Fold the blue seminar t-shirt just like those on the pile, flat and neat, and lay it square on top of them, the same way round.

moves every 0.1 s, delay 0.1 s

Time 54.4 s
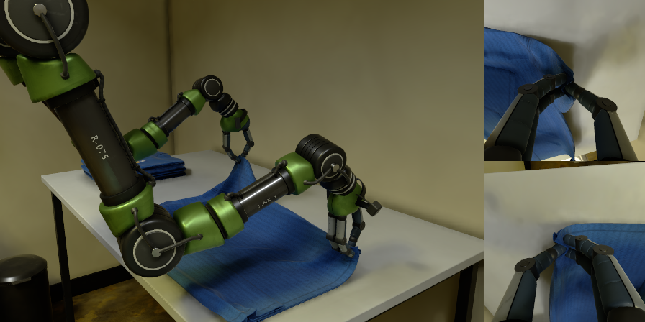C514 R552599466511599507423513437000t500494645i512506647m488506646e456573420 L492576582510599507596488526000t500509645i512496647m488495646e408563530

R489492493502500497500 L470482482502500498500
R488493492502500497500 L469484481502499498500
R488494492 L468486480501499498500
R488494492502500497500 L467488479501499498500
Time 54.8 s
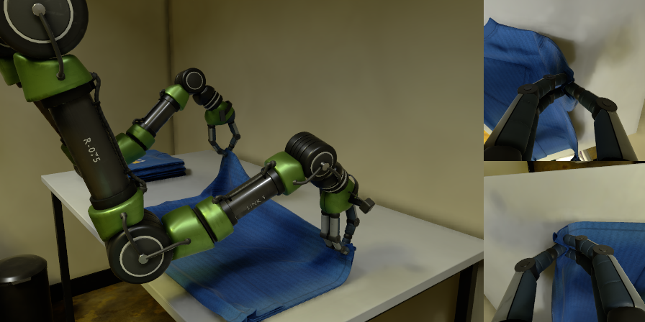C514 R548596463514598510424517437000t500494645i512506647m488506646e452574418 L482570576513599509595485527000t500509645i512496647m488495646e401567526

R488495492502500497500 L466491479501500498500
R488496492502500497500 L465494479501500498500
R487497491502500497500 L465497479501499498500
R487498491 L465499479501499498500
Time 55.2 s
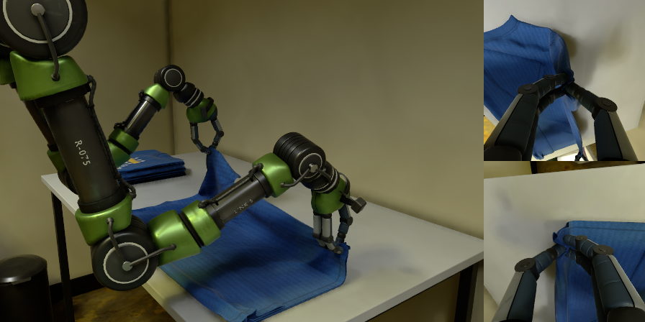C514 R544595460518598512425521438000t500494645i512506647m488506646e446576415 L470567568516598511595482527000t500509645i512496647m488495646e393572520

R487499491502500497500 L466501479501499498500
R488500492 L468503480501499498500
R492500495501500498500 L478503486
hold
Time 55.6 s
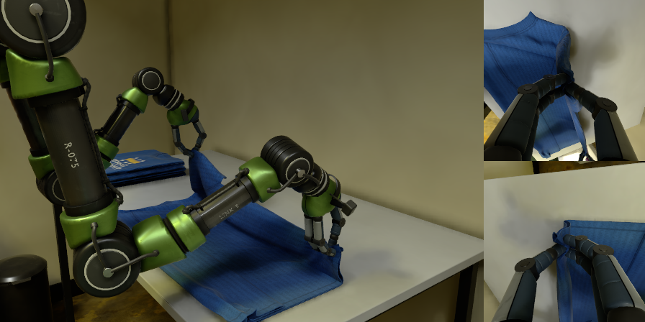C514 R540594458521597514425525438000t500494645i512506647m488506646e440577413 L458568561519597512594478528000t500509645i512496647m488496646e382576513

L497500499
L499500500500500500500
hold
hold
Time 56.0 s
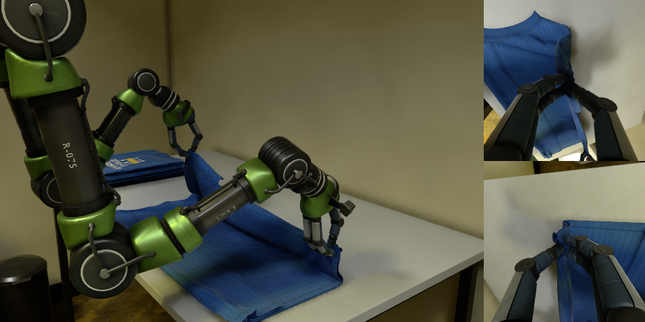C514 R540595458521597514426525438000t500494645i512506647m488506646e439577412 L457568561519597512594478528000t500509645i512496647m488496646e380577511

hold
hold
hold
hold
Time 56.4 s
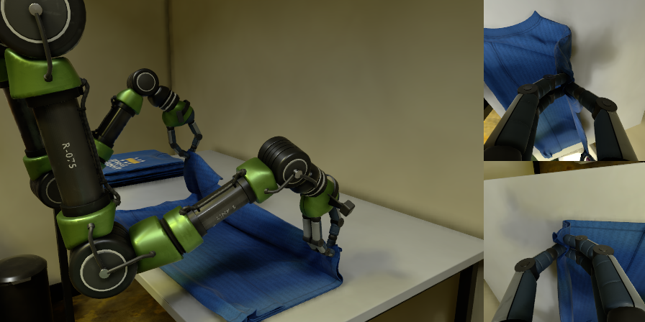C514 R539594457521597514426525438000t500494645i512506647m488506646e439577412 L457568560519597512594478528000t500509645i512496647m488496646e380577511

hold
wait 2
R495500497501500499500 L489503493501500499500
R492501494502500498500 L478507487501500498500
R489503492502500497500 L470511482502499497500
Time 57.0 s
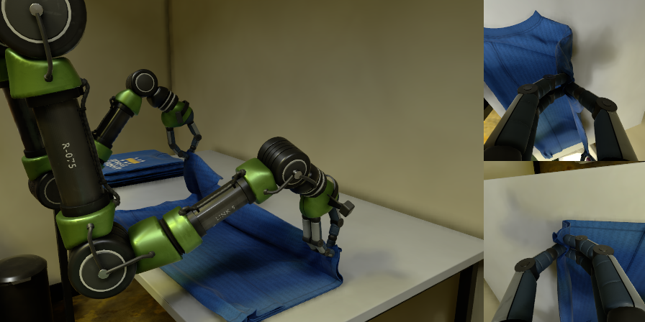C514 R539595457522596514426526438000t500494645i512506647m488506646e438577412 L455569560519597513593478528000t500509645i512496647m488496646e379577510

R488503492502500497500 L469513481
R489504493502500497500 L471515482501499498500
R491505494 L474517484501499498500
R492506494502500498500 L476520485501499497500
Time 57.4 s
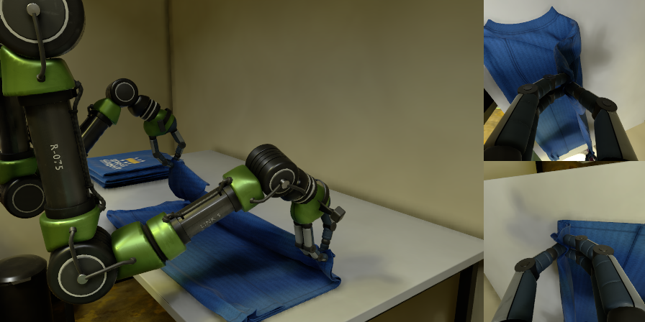C514 R535596455525595517427530439000t500494645i512506647m488506646e432578410 L445573553522596515592474528000t500509645i512496647m488496646e365578500

R492506494502500497500 L477521486
R492507494 L478522487501500498500
R492507495501500497500 L480522488502500498500
R493507496501500498500 L483523490502499497500
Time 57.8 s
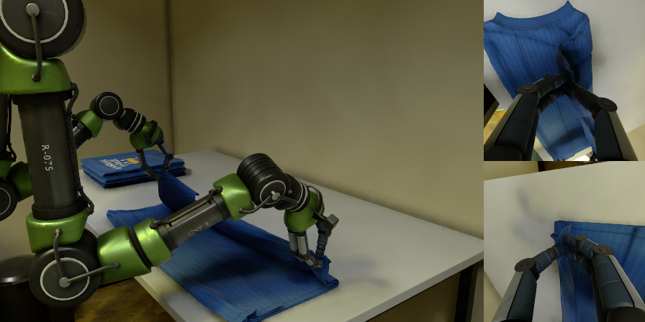C514 R533598453528594519428533440000t500494645i512506647m488506646e426578408 L437581549525596516591471529000t500509645i512496647m488496646e351576488

R494507497502500497500 L485523491
R495508497 L487524492501499498500
R496508497502500498500 L488523493501499498500
R496507497501500498500 L490523494501500498500
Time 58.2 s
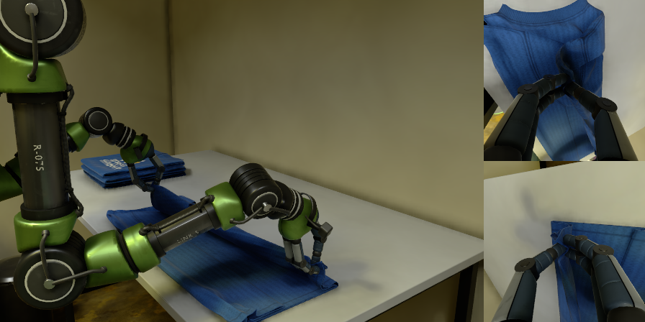C514 R531601452531593520429537440000t500494645i512506647m488506646e421578406 L432590546527595518590468529000t500509645i512496647m488496646e340572478

R496507497501500498500 L492523495501500498500
R497507498501500498500 L493522496501500498500
R498508498502500498500 L494522496501499498500
R498507499 L496520498501499498500
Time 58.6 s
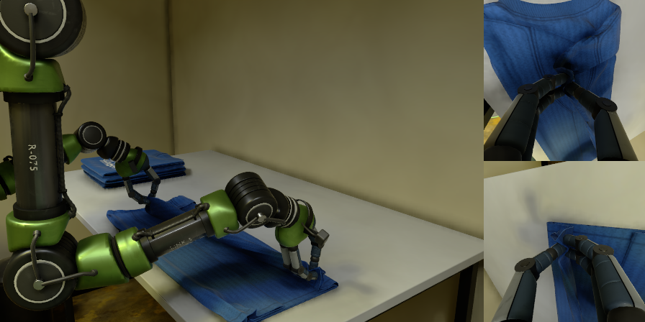C514 R530604451533592522430539441000t500494645i512506647m488506646e418578406 L429598544529594519589466529000t500509645i512496647m488496646e335569472

R499507499501500498500 L497519498
R499505500 L498517499501500499500
R499505500501500498500 L498516499501500499500
hold
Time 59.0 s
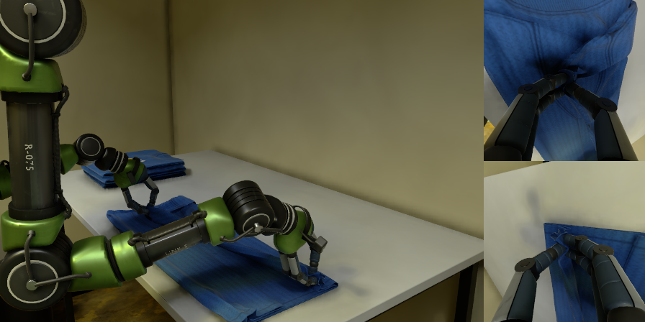C514 R530606451535591523430541441000t500494645i512506647m488506646e416578405 L428605543531593520589464529000t500509645i512496647m488496646e332567470

R499502499 L499505500
hold
hold
hold
hold
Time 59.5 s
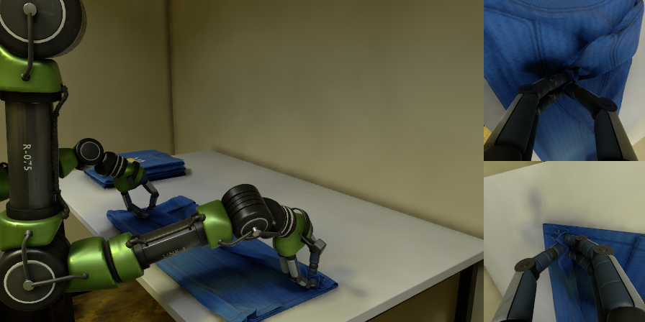C514 R529607451535590524431542441000t500494645i512506647m488506646e415578405 L428607543531593521589464529000t500509645i512496647m488496646e331566469

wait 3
Lt500477486i500519489m500517490
Lt500493495i500502496m500501497
L499500499t500513500i500483500m500483500
L498499499499500501500t500520501i500479500m500478501
Lt500522502i500477501m500477501
L498499499499500502500t500512501i500487501m500488501
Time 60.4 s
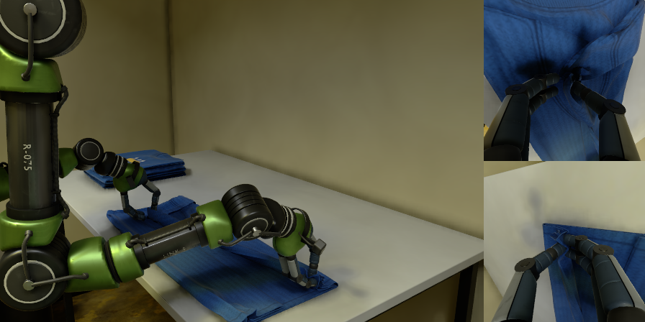C514 R529607451535590524431542441000t500494645i512506647m488506646e415578405 L428607543531593520589465529026t500523645i512481646m488480646e331566469

L496499497499500502500t500503500i500494500
L494499495498500503500i500499500
L492499494498500503500
L492498494497500504500
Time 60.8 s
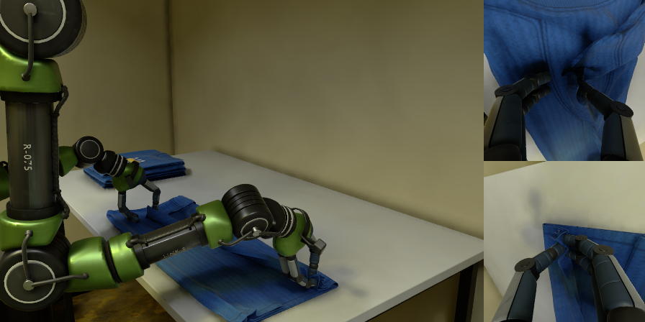C514 R529607451535590524431542441000t500494645i512506647m488506646e415578405 L426606542528594518590468530041t500530645i512472647m488472647e331566469

L492498494497500504500
L494498495497499505500
L496497496496500505500
L498495498496500506500
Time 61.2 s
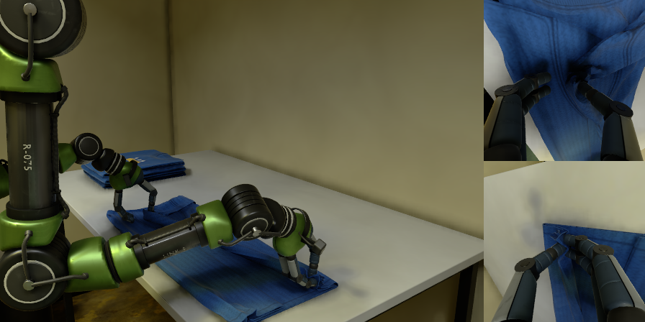C514 R529607451536590524431542441000t500494645i512506647m488506646e415578405 L424606540523596515591474531041t500529645i512472647m488472647e331566469

L499492500495500507500
L500489501495500508500
L500484502494500508500
L500480502494500509500
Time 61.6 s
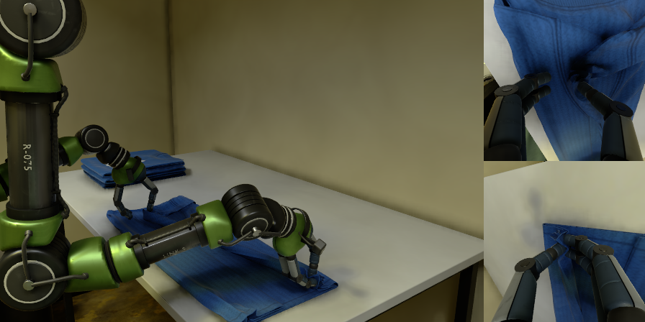C514 R529607451536590524431542441000t500494645i512506647m488506646e415578405 L423603540514599509593483532041t500529645i512472647m488472647e335569473

L499477502493500510500
L499477502493500511500
L499484502495500508500
L499492501
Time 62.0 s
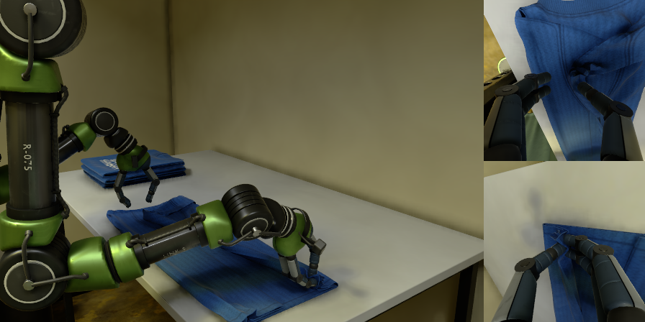C514 R529607451535590524431542441000t500494645i512506647m488506646e415578405 L423595541502600502594497533041t500529645i512472647m488472647e344574481

hold
L499499499
hold
hold
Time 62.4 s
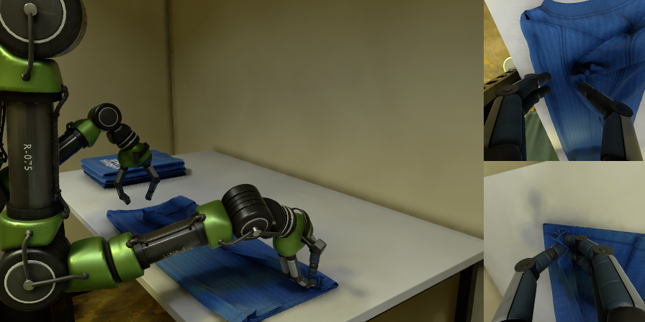C514 R529607451535590524431542441000t500494645i512506647m488506646e415578405 L423594541500600500594500533041t500529645i512472647m488472647e347575484

hold
L504489507500502500500
L509479515500503500500
L513473521500505500500
L514476523500505500500
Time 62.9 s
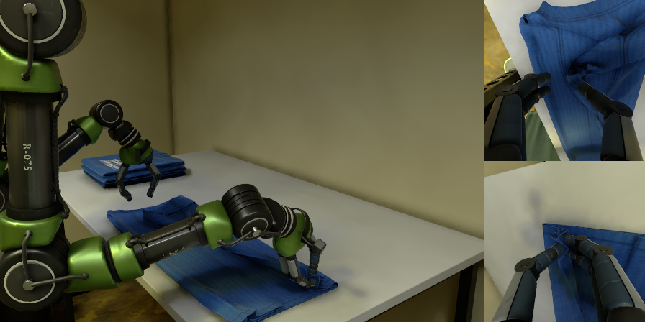C514 R529607451536590524431542442000t500494645i512506647m488506646e415578405 L424591543500600500595500532041t500529645i512472647m488472647e351576487

L514481524500506500500
L515485524500506500500
L516491526500506500500
L517496526500506500500
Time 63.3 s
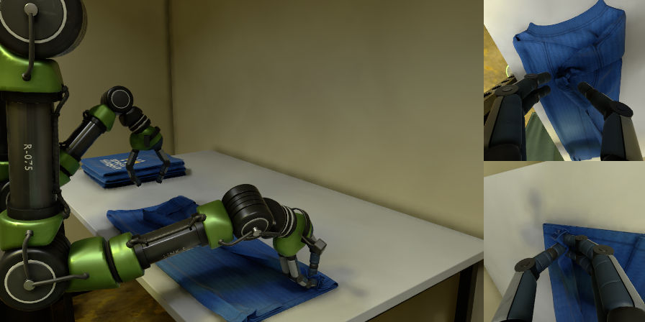C514 R530607451535591523431542441000t500494645i512506647m488506646e415578405 L430584551500600500597500525041t500529645i512472647m488472647e363578497

L517499528500506500500
L518501529500507500500
L519502530500507499500
L520504531500507499500
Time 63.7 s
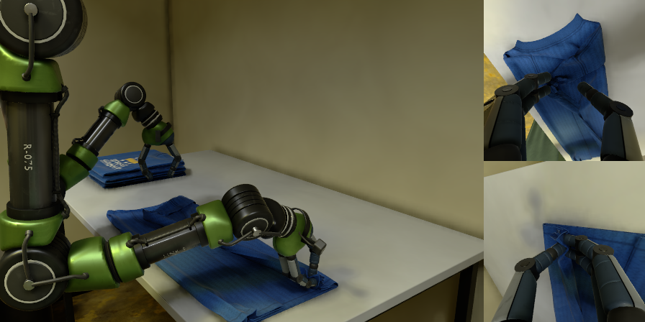C514 R529607451535590523431542441000t500494645i512506647m488506646e415578405 L437583561500600500598500517041t500529645i512472647m488472647e372578507

L521507532501507499500
L520509531501507500500
L513507522501505500500
L506503511
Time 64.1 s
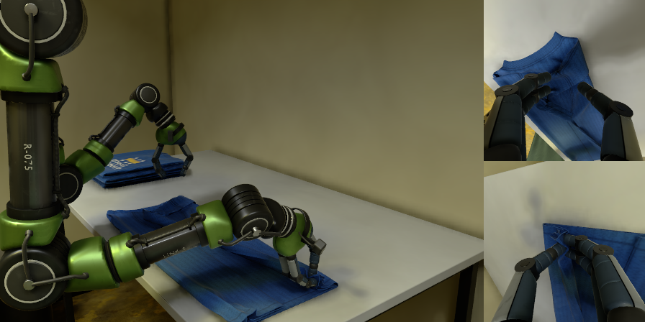C514 R529607451535590523431542441000t500494645i512506647m488506646e415578405 L444586573500600500600500509041t500529645i512472647m488472647e379576516

hold
hold
hold
hold
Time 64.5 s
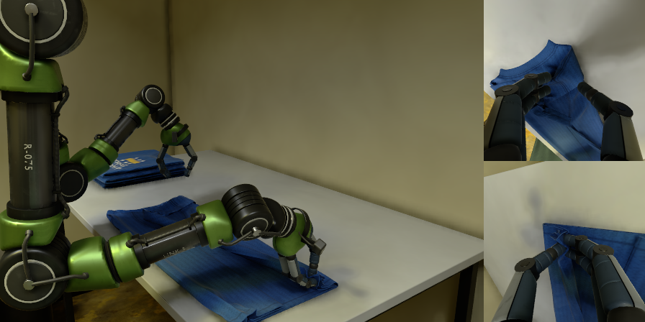C514 R529607451535590523431542441000t500494645i512506647m488506646e415578405 L446587576500600500600500506041t500529645i512472647m488472647e380575518

hold
L500499499
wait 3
L501504493500495500500
L502509487500490500500
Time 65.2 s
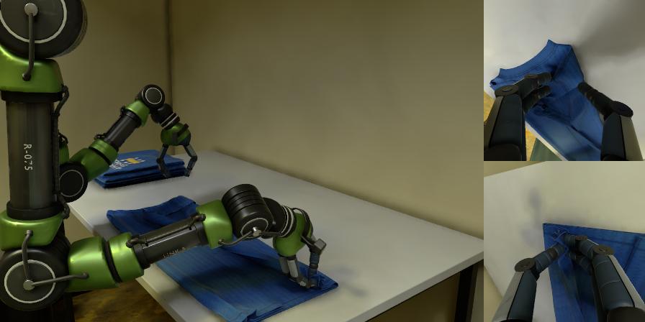C514 R529607451535590523431542441000t500494645i512506647m488506646e415578405 L446587575500600500600500507041t500529645i512472647m488472647e381575518

L502514483500486500500
L502515484500486500500
L502515485500487500500
L502515487500488500500
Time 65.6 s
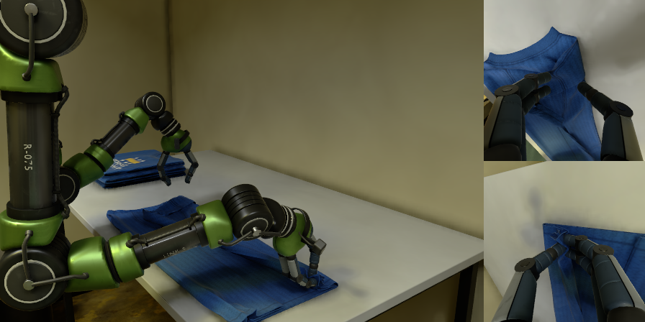C514 R529607451535590523431542441000t500494645i512506647m488506646e415578405 L447592570500600500597500522041t500529645i512472647m488472647e377577512

L501515488500489499500
L501515490500491499500
L501516492500494500500
L501516494500496500500
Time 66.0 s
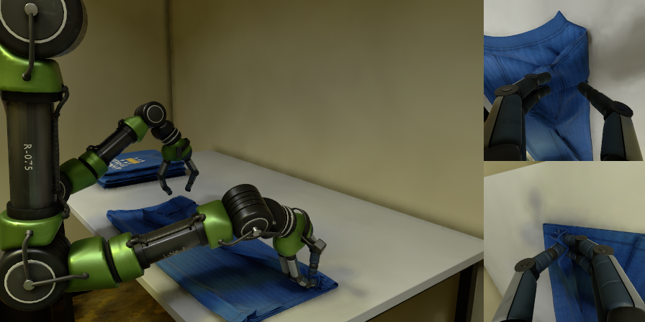C514 R529607451535591523431542441000t500494645i512506647m488506646e415578405 L448597566500600500594500535041t500529645i512472647m488472647e374578507

L500518495500497500500
L500519495500497500500
L500518496
L500517497500498500500
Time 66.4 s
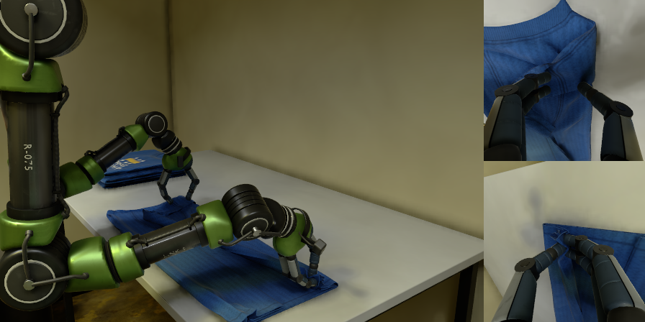C514 R529607451535591523431542441000t500494645i512506647m488506646e415578405 L448604564500600500592500538041t500529645i512472647m488472647e371578505

L500515498
L500512499
L498509501
L497506502
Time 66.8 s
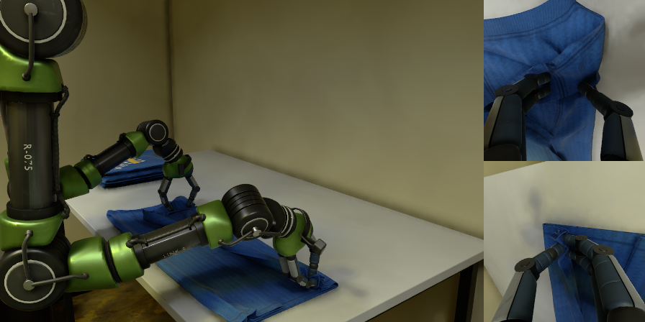C514 R529607451535590523431542441000t500494645i512506647m488506646e415578405 L448609564500600500592500540041t500529645i512472647m488472647e370578503

hold
hold
L499501500
hold
hold
Lm500500499
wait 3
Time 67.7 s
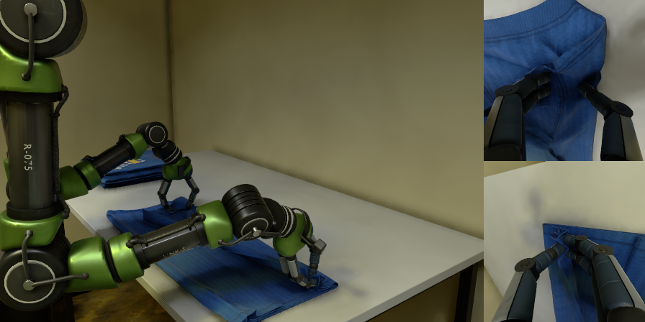C514 R529607451535590524431542441000t500494645i512506647m488506646e415578405 L448610565500600500592500540040t500529645i512472647m488472646e369578503

L497500503m500500501
L495500506
L494500508
L493500509
L493500509
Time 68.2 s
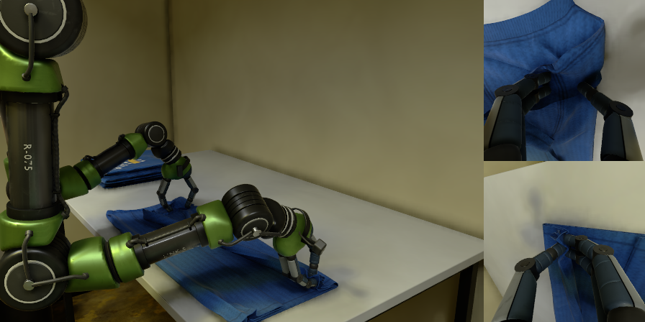C514 R529607451535590524431542441000t500494645i512506647m488506646e415578405 L447610566500600500592500540040t500529645i512472647m488472646e369578503

L493500509
L493500509
L493500508
L494500508
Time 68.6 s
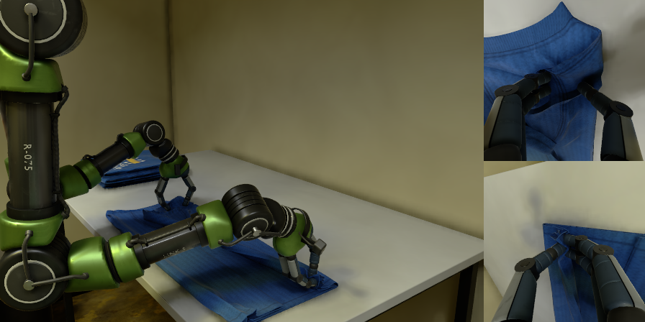C514 R529607451535590524431542441000t500494645i512506647m488506646e415578405 L445610570500600500592500540040t500529645i512472647m488472647e370578504

L494500508
L494500508
L493500508
L493500509
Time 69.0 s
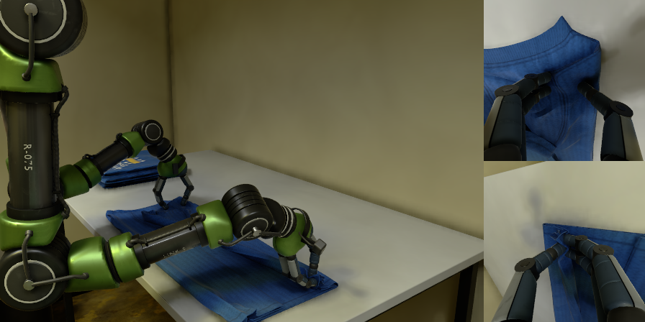C514 R529607451535590524431542441000t500494645i512506647m488506646e415578405 L443610572500600500592500540040t500529645i512472647m488472647e370578505

L493499509
L494499508
L494499508
L495500506
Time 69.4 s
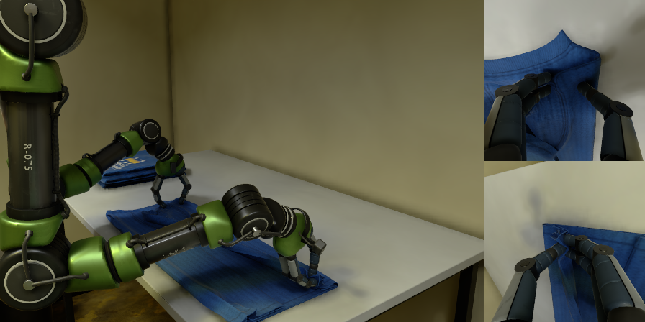C514 R529607451535590524431542441000t500494645i512506647m488506646e415578405 L441610576500600500592500540040t500529645i512472647m488472647e370578506

hold
hold
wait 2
R500500500499500501500i500478488m500479488 L501500501
R499500500t500516490i500488493m500488493 L502500502t500500501
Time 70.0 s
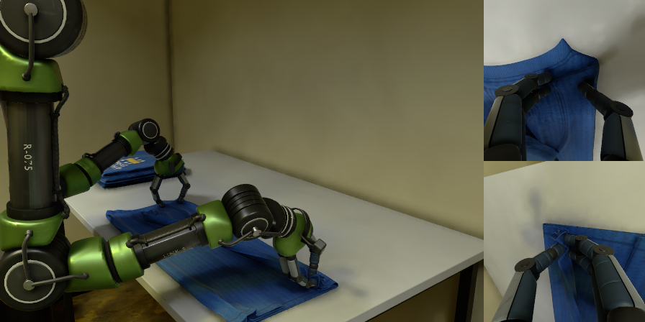C514 R529607451535590524431542441000t500494645i512506647m488506646e415578405 L440610577500600500592500540040t500529645i512472647m488472647e371578506

R499500499498500502500t500494498i500507499m500507499 L504499503
R498500498498500503500t500478500i500520500m500520500 L504499504
R498500498498500504500t500475502i500522501m500522501 L503500503
R497500498497500505500t500480502m500518501 L502500503
